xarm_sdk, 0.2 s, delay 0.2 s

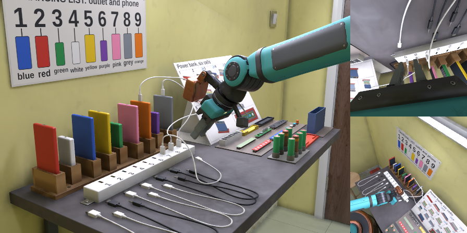R 641 5 91, 60 11 -79, -17 99 1, 26. Base. Camera -55 753 384, 71 -67 -23, -69 -73 -1
arm.set_servo_cartesian([640.9, 5.2, 90.8, 179.4, 37.4, -170.7])
arm.set_gripper_position(199)
base.move(0.0, 0.0, 0.0)

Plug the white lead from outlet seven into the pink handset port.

arm.set_servo_cartesian([639.2, -6.7, 72.8, 180.1, 39.9, -187.9])
base.move(0.0, -0.1, 0.0)
